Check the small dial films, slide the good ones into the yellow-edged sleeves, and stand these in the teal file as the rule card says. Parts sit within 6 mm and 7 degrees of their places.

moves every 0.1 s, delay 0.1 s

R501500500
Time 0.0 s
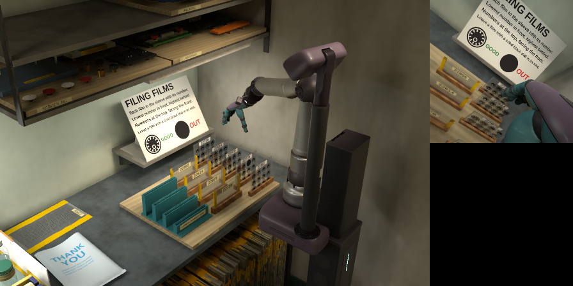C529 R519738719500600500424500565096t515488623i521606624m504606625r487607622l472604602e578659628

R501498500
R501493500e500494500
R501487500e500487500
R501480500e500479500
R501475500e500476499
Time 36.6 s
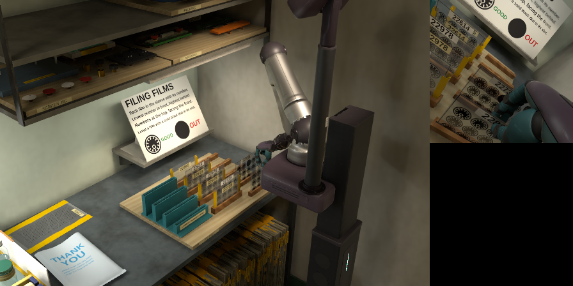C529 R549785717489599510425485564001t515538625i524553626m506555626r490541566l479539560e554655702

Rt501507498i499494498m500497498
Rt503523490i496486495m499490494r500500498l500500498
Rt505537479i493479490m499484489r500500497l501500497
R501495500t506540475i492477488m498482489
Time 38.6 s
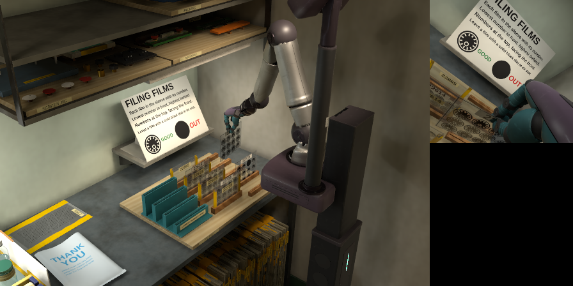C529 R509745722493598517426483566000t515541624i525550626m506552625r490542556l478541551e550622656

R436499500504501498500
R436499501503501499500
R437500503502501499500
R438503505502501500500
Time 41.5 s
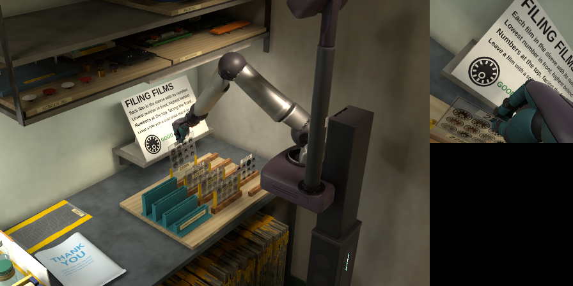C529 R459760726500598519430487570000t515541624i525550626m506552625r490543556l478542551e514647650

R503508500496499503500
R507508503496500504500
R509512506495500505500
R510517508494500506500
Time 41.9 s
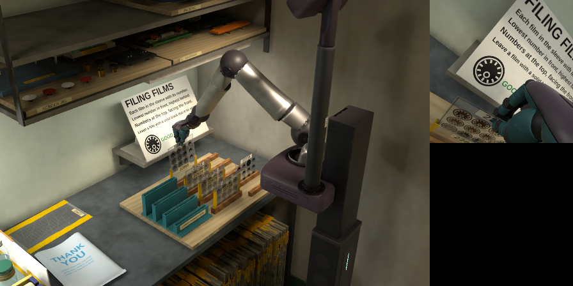C529 R460763726496599514430487570000t515541624i525550626m506552625r490543556l478542551e517646658

R508525507e502513530
R505532504497500503500e492521520
R502538500e484528511
R502540500
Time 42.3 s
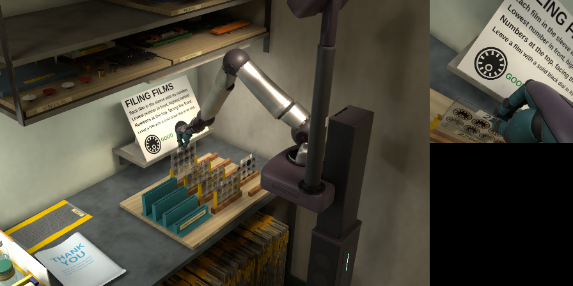C529 R462772728492599509430488571000t515541624i525550626m506552625r490543556l478542551e516652667

R502535500
R502526500
R501514500
R501506500
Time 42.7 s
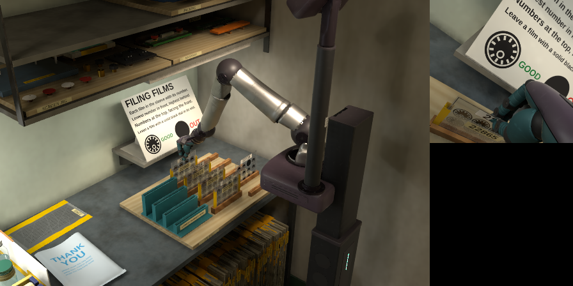C529 R462784728492599509430488571000t515541624i525550626m506552625r490543556l478542551e511660669

Rt508541474i491476487
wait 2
R502501500t504523490i496488495m499491495
R502499500t501500500i501500500m500499500
R502494499t500498500i500502500m500502500
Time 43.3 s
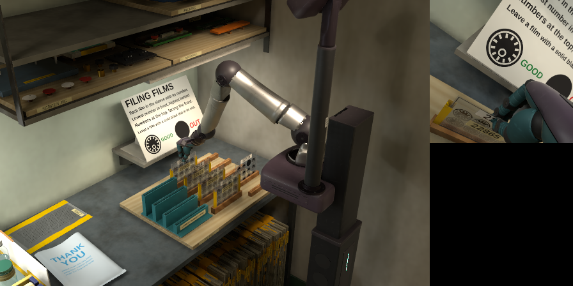C529 R462784728491599509430487571000t515541624i525550626m506552625r490543556l478542551e511660669

R503487499t500496500i500506501m500504500
R506476495501500499500t500491499i500511499m500510499r500499502l500499501
R511470491502499497500t500485499i500518500m500516500r500498504l501498505
R519473481505497493500t500490500i499512499m500510500r500499503l500499503
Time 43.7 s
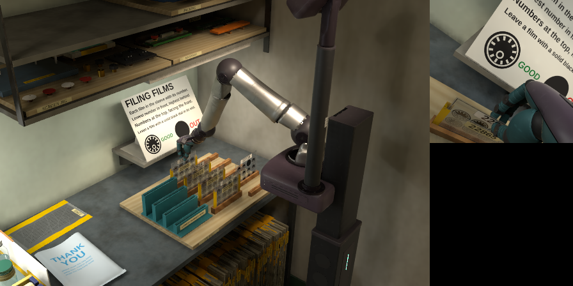C529 R463778726493599510430488570015t515531624i525561625m506562625r490542558l478541552e513655666

R526481474509496489500i499506500r500499507l501498505
R531493469511495487500t500500501i499500500r500499505l501499504
R532503469511495487500t500501500l501499504
R526515476508496490500t500501500r500500502
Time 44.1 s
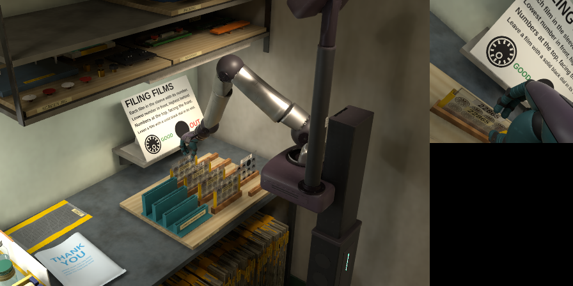C529 R473774717505598521425490565025t515526624i524567626m506567625r490540564l479539558e510651647

R518525485505498493500r500500502l500500502
R510526494
R506521498
R503512499
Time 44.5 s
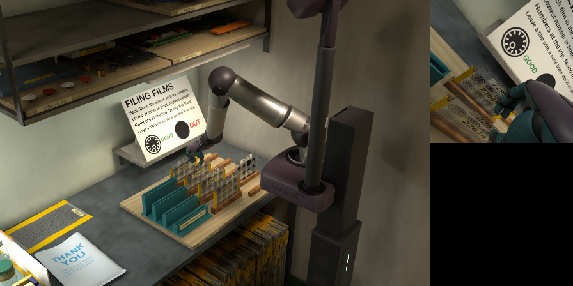C529 R478782714511596526423492563025t515527624i524567626m506567625r490540566l479539560e504659640

hold
hold
hold
hold
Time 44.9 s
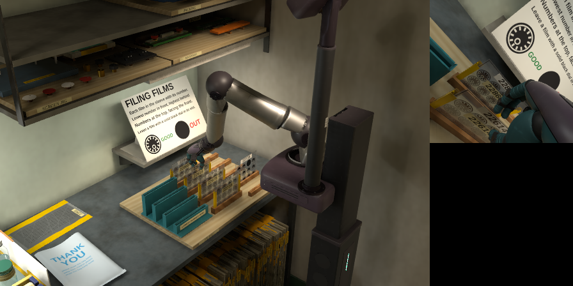C529 R478784713511596526423492563025t515527624i524567626m506567625r490540566l479539560e503660640

R500508501t500504500i500494499m500496500
R500516501i500494499
R500520501t500504500i500495500m500496500
R501517501t500504500i500496500m500496500
R502510500t500504500i500496500m500496500
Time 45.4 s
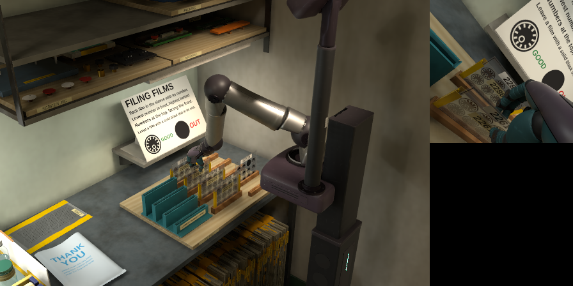C529 R478789713511596526423492563016t515531624i524561625m506562625r490540566l479539560e501666641

Rt500504500i500495500m500496500
R501500500t500504500i500496500m500496500
Rt500504500i500496500m500496500
Rt500504500i500495500m500496500
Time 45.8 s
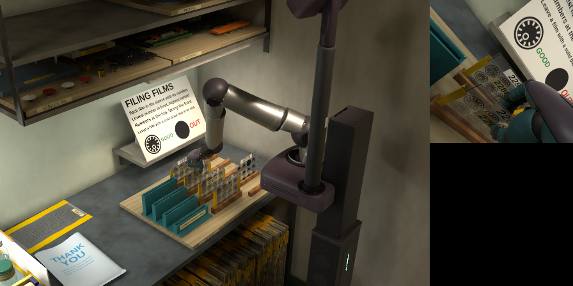C529 R478791713511596526423492563006t515536624i524556625m506557625r490540566l479539560e500667641

R501499500t500499500i500495500m500496500
R501491500i499500500m500496500
R501482500t500503499i499498499m500500499
R501470500t500510498i499497499m500499499r500500499l500500499
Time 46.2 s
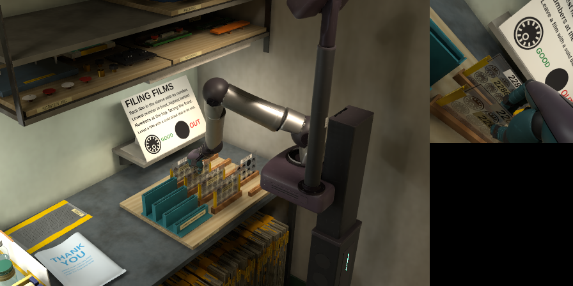C529 R478788713511596526423492563004t515534625i524553626m506553625r490540566l479539560e501664641

R501462499t501514496i499494498m500498498r500500497l500500497
R499452496t501515495i498492497m499495497l501500497
R496447489t501513495m499494497r500500497
R487453475i498492497r500500497l501501497
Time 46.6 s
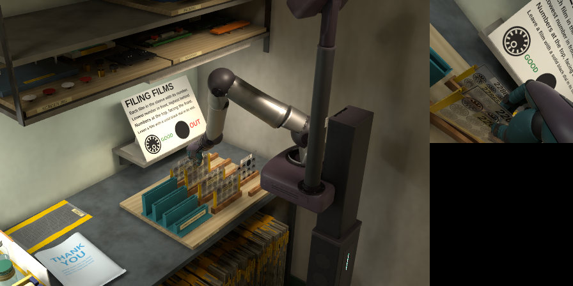C529 R477773712510596526423491563001t515538624i524553626m506554624r490540563l479539557e508651638

R479465462501500499500t502513496
R472482451r500500497
R470493445502500499500r500500497l500500498
R472499442502500498500
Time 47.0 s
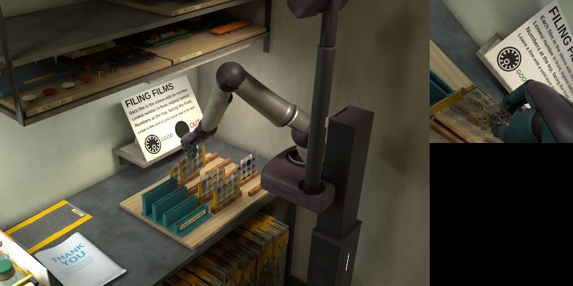C529 R468765697511596527423492563001t515537624i524553626m506554625r491540560l479540554e512649617

R475499441503500498500r499501497l500500498
R481498439503500498500
R489499437502500498500
R501503437502500498500r500501499l500501499
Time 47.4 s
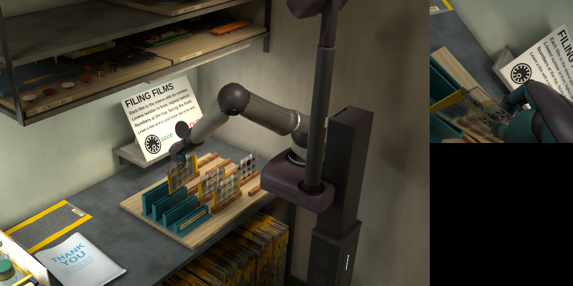C529 R461764675514594530423492563001t515537624i524553626m506554625r490541557l479540552e516659591

R513508440
R525516446
R531522455r500501499l500501499
R528524468
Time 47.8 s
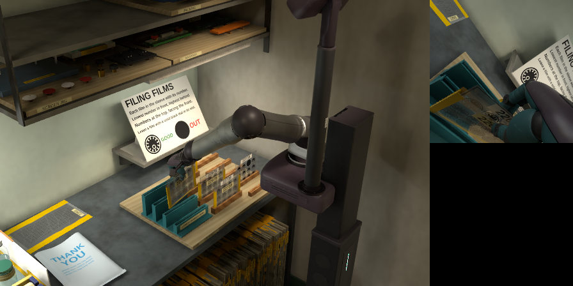C529 R467769655515594531423492563001t515537624i524553626m506554625r490542556l478541551e528667572

R521521480
R512513490
R506506497
hold
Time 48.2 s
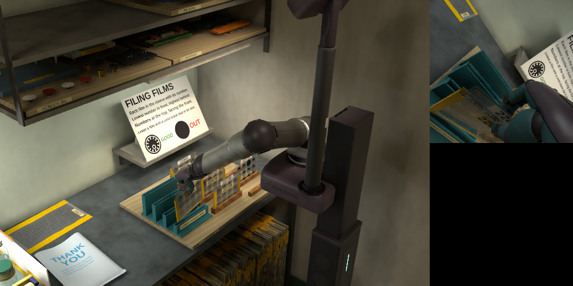C529 R472775650515594531423491563001t515537624i524553626m506554625r490542556l478542551e532671567

hold
hold
R501498499499504502500
R502497499498508503500
